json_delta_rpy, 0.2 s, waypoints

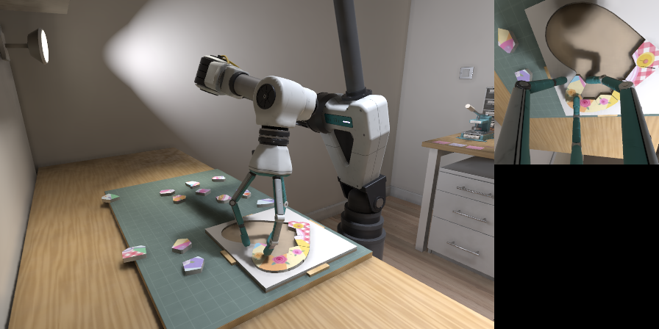R 521 226 841, 19 9 -98, -80 60 -10, 45, tips 0 -29 199, 25 14 199, -25 14 199. Base. Camera 770 706 1169, -40 -87 -28, -90 43 -3

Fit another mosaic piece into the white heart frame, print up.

{"arm": {"position": {"x": 2.2, "y": -6.1, "z": 10.2}, "rotation": {"roll": 0.1, "pitch": 0.1, "yaw": -1.0}, "thumb": {"thumb_x": 0.0, "thumb_y": -0.1, "thumb_z": 0.0}, "index": {"index_x": -0.4, "index_y": -0.1, "index_z": 0.0}, "middle": {"middle_x": 0.2, "middle_y": 0.0, "middle_z": 0.0}}}
